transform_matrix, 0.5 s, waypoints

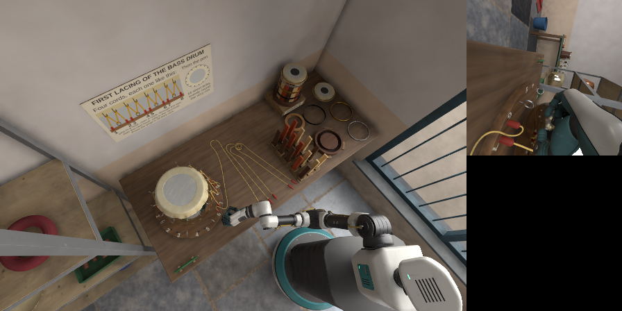R 639 -321 107, 70 -49 -52, 59 81 4, 12, tips 17 28 107, 18 66 108, 6 43 74, -10 40 66, -21 39 59. Base. Camera 648 -116 1405, -5 -38 -92, -100 6 3
matrix: -0.399 0.590 0.702 0.639 0.332 0.806 -0.490 -0.321 -0.855 0.038 -0.517 0.107; gripper: 0.012; thumb: 0.017 0.028 0.107; index: 0.018 0.066 0.108; middle: 0.006 0.043 0.074; ring: -0.010 0.040 0.066; little: -0.021 0.039 0.059
base: 0.000 0.000 0.000

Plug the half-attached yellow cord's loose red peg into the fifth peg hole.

matrix: -0.681 0.620 0.390 0.564 0.591 0.779 -0.207 -0.337 -0.432 0.089 -0.897 0.074; thumb: 0.017 0.027 0.107
